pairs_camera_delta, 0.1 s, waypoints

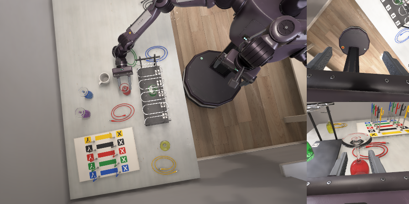R -160 -78 1167, 16 99 6, -99 16 -3, 45. L 289 -106 771, 0 15 99, -79 -60 9, 110. Base. Camera 1220, 0 -16 -99

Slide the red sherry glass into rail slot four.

R: position x=+0 y=+0 z=-1 rotation rx=+0.0 ry=-0.1 rz=+0.1 grip=-40 | L: position x=+0 y=+0 z=+0 rotation rx=+0.0 ry=-0.1 rz=+0.0 | base forward=+0 left=+1 turn_left=+0.0
